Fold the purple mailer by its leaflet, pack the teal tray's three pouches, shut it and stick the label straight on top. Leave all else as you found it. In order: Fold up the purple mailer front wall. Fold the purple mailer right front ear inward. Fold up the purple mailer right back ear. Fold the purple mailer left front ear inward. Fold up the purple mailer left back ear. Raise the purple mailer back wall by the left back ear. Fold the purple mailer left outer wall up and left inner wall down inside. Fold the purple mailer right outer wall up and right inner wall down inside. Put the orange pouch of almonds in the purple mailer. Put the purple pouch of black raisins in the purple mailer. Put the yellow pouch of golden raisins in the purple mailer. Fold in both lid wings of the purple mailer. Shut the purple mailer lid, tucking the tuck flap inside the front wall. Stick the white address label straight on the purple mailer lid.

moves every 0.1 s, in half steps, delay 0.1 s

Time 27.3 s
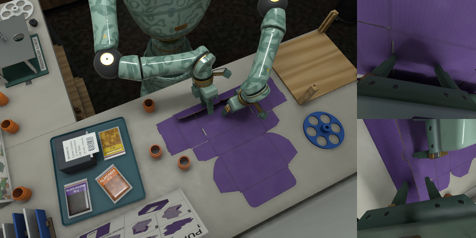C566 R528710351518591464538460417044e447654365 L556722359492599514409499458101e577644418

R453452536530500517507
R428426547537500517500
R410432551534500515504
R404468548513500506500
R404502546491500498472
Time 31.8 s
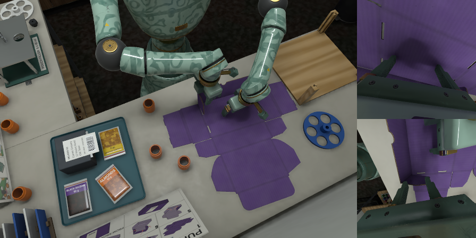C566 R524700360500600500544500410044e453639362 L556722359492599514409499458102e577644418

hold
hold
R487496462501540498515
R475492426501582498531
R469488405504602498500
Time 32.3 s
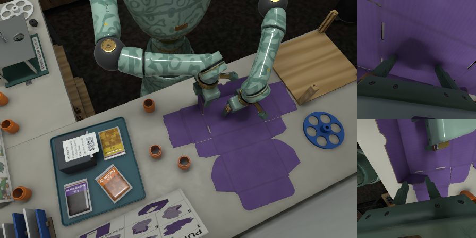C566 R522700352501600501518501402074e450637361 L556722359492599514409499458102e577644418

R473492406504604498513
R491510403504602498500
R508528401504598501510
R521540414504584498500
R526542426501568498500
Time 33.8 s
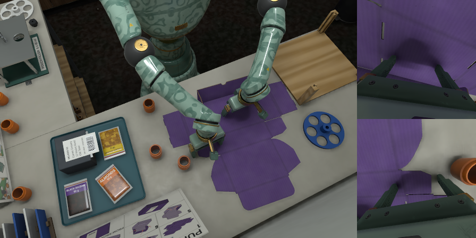C566 R526720315510599488410504457103e470647369 L556722360492599514409499458102e577644418

R510514513508512493500
R515508523511526493500
R520508526511520493500
R516508518
R516508513505502494500
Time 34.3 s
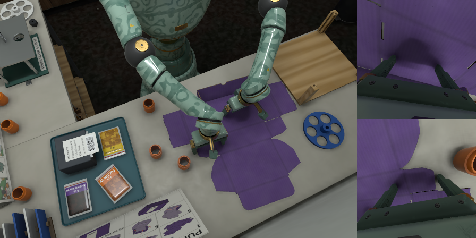C566 R528720317510599490405506468104e471646369 L556722360492599514409499458102e577644418

R514508511502502494500
R514504511
R511498509505500497500
R509488505
R511480506505498497500
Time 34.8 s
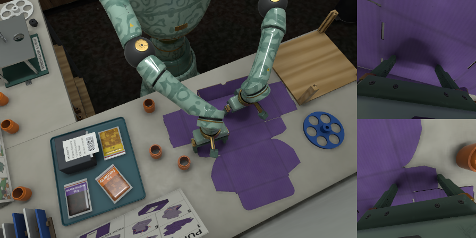C566 R529719318511599490405507469104e471646369 L556722360492599514409499458102e577644418

R513472506509498489500
R518466507514498483500
R524456509519498477500
R531446510521496471500
R537446512521496465500
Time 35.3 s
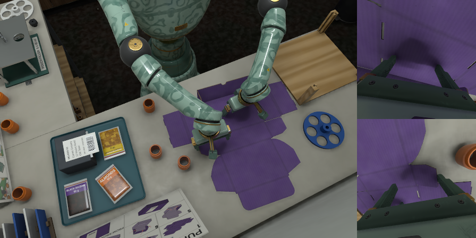C566 R531710319521598500407521471105e468643367 L556722360492599514409499458102e577644418

R540456514519496464489
R544478515514496470500
R552504519509498476477
R556528520504500480500
R552554519501502480483
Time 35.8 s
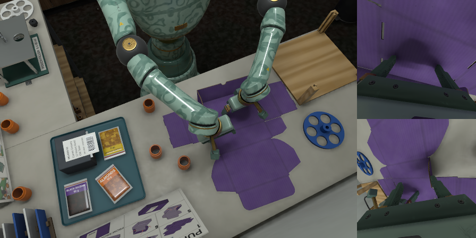C566 R540699322543590511414544473071e466642366 L556722360492599514409499458102e577644418

R537580515497502485500
R532562508493502489490
R518548507491504492500e497520503
R509532502494504495500e487512500
R497492497500500500500e491494495
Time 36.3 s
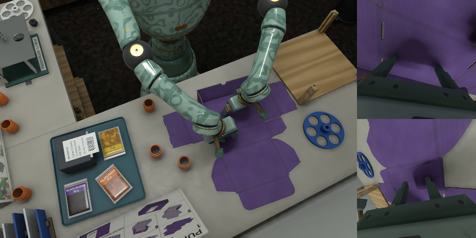C566 R548714325551586506418551473044e469650369 L556722360492599514409499458102e577644418

R497448497507496503500e501472493
R498418499508494506500e507452488
R502420501507494511500
R502448501
hold
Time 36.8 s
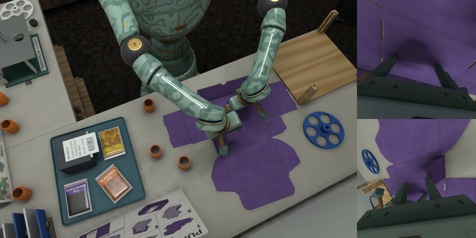C566 R548699325547588511416548473044e469643367 L556722360492599514409499458102e577644418

hold
hold
hold
hold
hold
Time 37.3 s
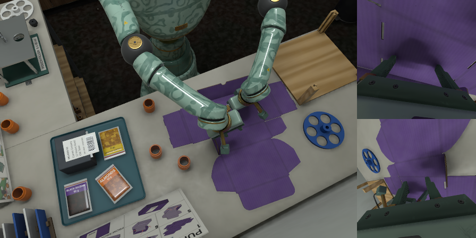C566 R548698325546588511416548473044e469641367 L556722360492599514409499458102e577644418

R481496511490500510523
R461494525478502518500
R448492532474502523500
R446496538470502524520
R438504551460504527500
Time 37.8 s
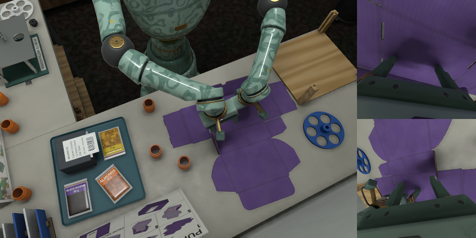C566 R540697330535594497411532468082e457636363 L556722360492599514409499458102e577644418

R434518562452508528517
R439538569446512523500
R454556563449510515500
R476576542467506506500
R491582518485504503500
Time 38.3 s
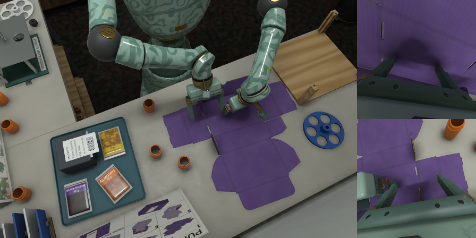C566 R526705346517587455405502468104e451627361 L556722360492599514409499458102e577644418

R496566505
R501540496500500500503
R505520481
R508514471
R512514466
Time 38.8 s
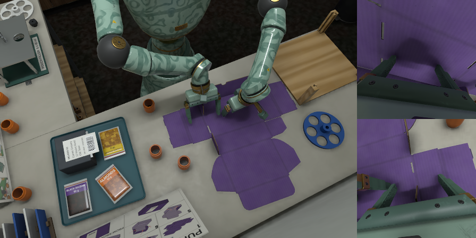C566 R526718345516586451405500469107e454636362 L556722360492599514409499458102e577644418

R510518469
R505522484
R501522496e506508502
hold
R499518502
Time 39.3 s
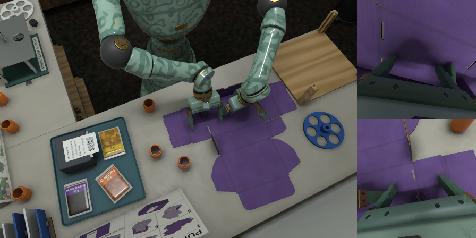C566 R527720340516586452405500469107e456638363 L556722360492599514409499458102e577644418

hold
hold
R500520500 L530494488501514498500
L559468475500526497479
R499522502 L557436484493532497500e538454507
L532420511487534497500e581430524
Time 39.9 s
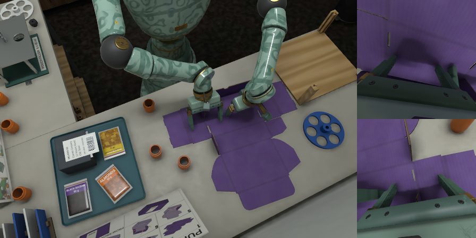C566 R527720340515586452405500469107e456637363 L562719357494599514406499466100e577644418

L524414530484538497483e598428541
L530420545484550497500
L542432560486568499488
L557458579494586501500
L558484596502598501500
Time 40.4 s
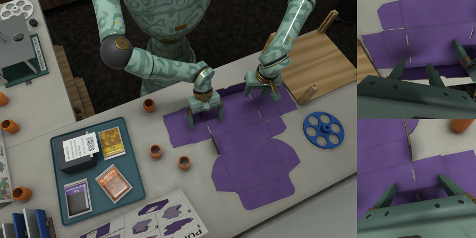C566 R527720340515586452405500469107e456637363 L572698368500600500401500516052e605628434

L535498606503606500500
L510504608503606500504
L493506610504604501500
L495518601497592495466
L511546566471556485500
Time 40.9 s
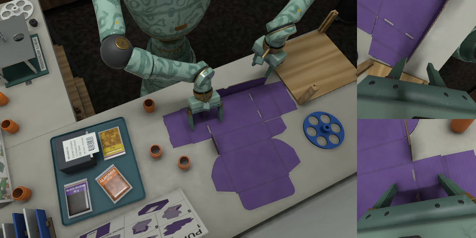C566 R527720340515586452405500469107e456637363 L578697393500600499446501584056e618631452

L528570533447522480460
L528584500453504485500
L523592472475500493514
L522576448495502506500
L522540438506506521540
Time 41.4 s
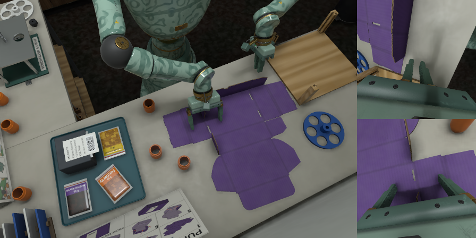C566 R527720340515586452405500469107e456637363 L583714399511594469471533590016e623644469

L511512442515506533500
L493500451521506538519
L472498459524504535500
L457496468524500525500
L449494471521500509500e469492434
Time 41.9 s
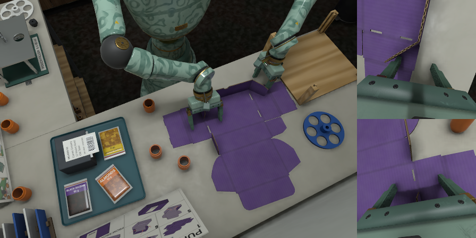C566 R527720340515586452405500469107e456637363 L583719387484597482469512594076e620646460

L445494473517500495492
L443498475514500483500
L445500476510500475476
L450500483507500475500
L455500492505500478468
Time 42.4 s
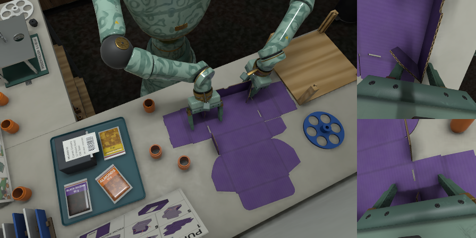C566 R527720340515586452405500469107e456637363 L569718380490599497469499595044e609643442

L467500496503500487500
L477502500501500496485
L490502500
L490502500502500501524
L493494489
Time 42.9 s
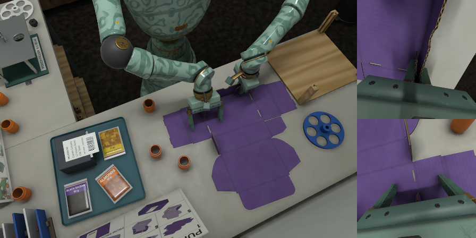C566 R528720340516586452405500469107e456637362 L562718379500600500468501595009e604642435

L500482477500502500524
L508460478500502500500
L506442489500500500505
L504432495
L504430495
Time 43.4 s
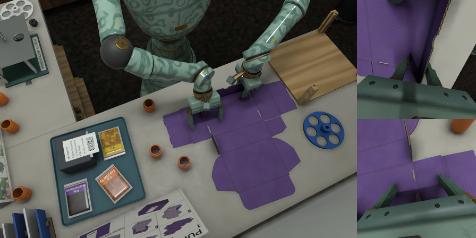C566 R528720340516586451405500469107e456638363 L562711376500600500469500595044e603637433

L504450495
hold
L501498498
hold
hold
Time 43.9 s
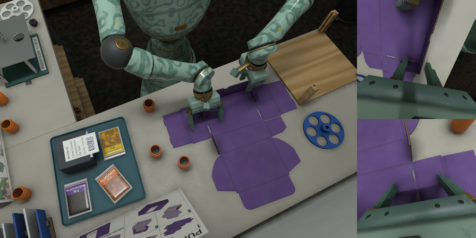C566 R528720340516586451405500469107e456638363 L563700376500600500469500595044e604631433

hold
hold
L500504497
hold
hold
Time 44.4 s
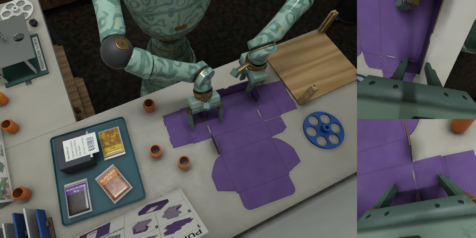C566 R528720340516586451405500469107e456638363 L563701376500600500469500595044e604631433

hold
L535496479500460503515
L570490461502418504531
L587488452499398504500
L586492448499396504512e495484496
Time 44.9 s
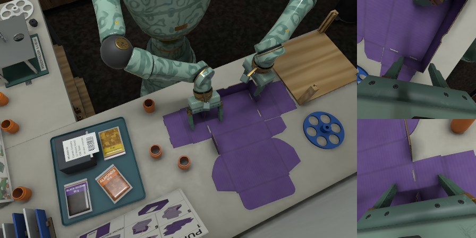C566 R528720340516586451405500469107e456638363 L569700372499600500444499583075e604630434

L576508435499398504500
L563526422499402504510
L545540418497414503500
L534544420490424502500
L526552426484436500507
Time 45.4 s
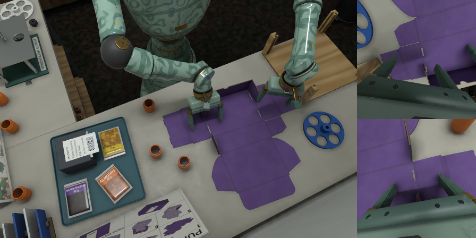C566 R528720340516586451405500469107e456637363 L588703355495600498400495508097e595633426

L519572441475452495500
L511584458474468491500
L505568478481486492500
L499542489490496497500
L498522496
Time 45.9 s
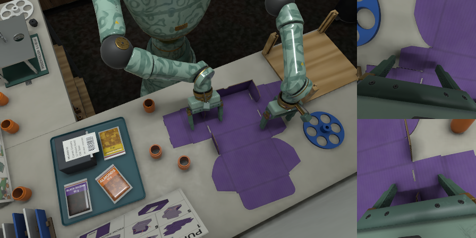C566 R528720340516586452405500469107e456637363 L592720342501598481405495469104e584645421

L498514499
hold
R499522502 L498510499500502500500
hold
hold
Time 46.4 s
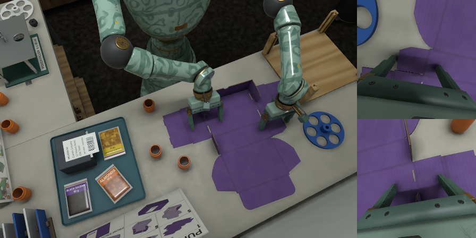C566 R528720340516586451405500469107e456638363 L592722342503598479405496468104e583646421

L497508497499500502500
L493508497496500502500
L488508496
L485508496
L484508495
